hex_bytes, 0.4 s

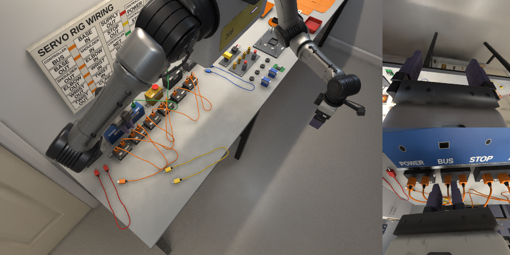R -268 889 534, 21 95 -21, 53 7 84, 22. L 504 816 543, 0 100 0, -61 0 -79, 94. Base. Camera 1760, 0 86 51, 100 0 0

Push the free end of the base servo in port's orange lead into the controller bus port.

6BD61E6BF856B1861988C800800800800800800000800800800
